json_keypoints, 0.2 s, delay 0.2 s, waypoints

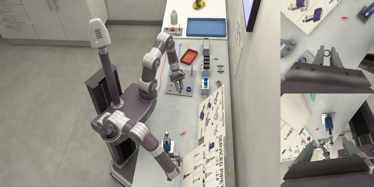R 417 -55 226, -48 58 -66, -77 -64 -1, 94. L 145 442 178, 44 -24 -86, -48 -88 0, 23. Base. Camera 866 -647 1707, -47 44 -76, 76 64 -10
{"right": {"points": [474.2, -124.2, 305.0, 460.6, -18.0, 226.3, 373.2, -91.3, 225.3]}, "left": {"points": [92.4, 470.9, 282.2, 134.8, 422.7, 178.5, 155.6, 460.5, 178.4]}, "base": [0.0, 0.0, 0.000]}

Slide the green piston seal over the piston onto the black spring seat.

{"right": {"points": [473.6, -124.4, 305.4, 460.0, -18.3, 226.7, 372.6, -91.5, 225.6]}, "left": {"points": [144.0, 393.0, 296.2, 176.6, 334.3, 194.8, 204.1, 363.4, 194.7]}, "base": [-0.4, -0.2, 0.000]}
